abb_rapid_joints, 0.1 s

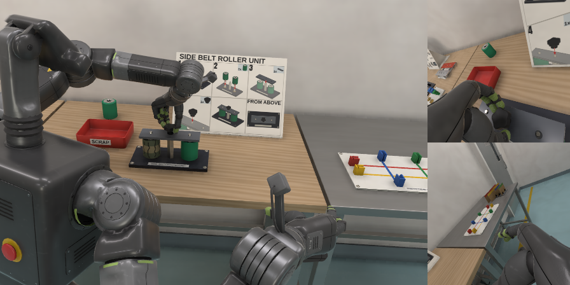R joints -42 28 111 134 -80 73 -112, 204 -508 204, 81 40 -42, 43 -90 -2, 96, tips 15 -12 123, 23 106 124, 6 106 125, -10 40 66, -21 39 60. L joints 123 -9 -104 65 94 -113 135, 520 -37 126, 0 0 -100, -36 -93 0, 36, tips 13 -21 124, 23 -71 125, 6 -71 124, -10 -42 56, -22 -42 51. Torso joints 190. Base. Camera -345 -558 643, 80 34 -49, 42 -91 5
T_ROB_R: MoveAbsJ [-41.6,28.2,110.5,134.4,-80.5,72.9,-112.1], vmax, fine, tool0;
T_ROB_R: g_MoveTo 96.0;
T_ROB_R: Set_thumb [15.1,-12.3,123.0];
T_ROB_R: Set_index [23.2,105.5,124.3];
T_ROB_R: Set_middle [5.9,106.3,125.3];
T_ROB_R: Set_ring [-9.6,40.3,66.1];
T_ROB_R: Set_little [-21.1,39.2,59.7];
T_ROB_L: MoveAbsJ [122.8,-9.2,-104.0,65.0,93.6,-112.5,135.0], vmax, fine, tool0;
T_ROB_L: g_MoveTo 35.7;
T_ROB_L: Set_thumb [12.6,-20.5,124.1];
T_ROB_L: Set_index [23.3,-71.4,125.2];
T_ROB_L: Set_middle [6.2,-70.9,124.1];
T_ROB_L: Set_ring [-9.6,-41.6,56.3];
T_ROB_L: Set_little [-21.8,-42.0,51.2];
Set_torso [189.8];
Set_base [0.0,0.0,0.0];

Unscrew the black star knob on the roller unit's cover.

T_ROB_R: MoveAbsJ [-41.5,28.1,110.3,134.5,-80.6,72.8,-112.2], vmax, fine, tool0;
T_ROB_R: Set_thumb [14.9,-12.0,123.1];
T_ROB_R: Set_index [22.6,105.6,124.3];
T_ROB_R: Set_middle [5.4,106.3,125.3];
T_ROB_R: Set_ring [-9.6,40.4,66.1];
T_ROB_R: Set_little [-20.9,39.3,59.6];
T_ROB_L: MoveAbsJ [123.2,0.8,-100.0,83.6,82.1,-100.5,115.1], vmax, fine, tool0;
T_ROB_L: g_MoveTo 35.3;
T_ROB_L: Set_thumb [12.7,-20.5,124.2];
T_ROB_L: Set_middle [6.2,-70.6,124.0];
T_ROB_L: Set_ring [-9.3,-41.6,56.1];
T_ROB_L: Set_little [-21.4,-41.9,51.3];
Set_torso [190.8];
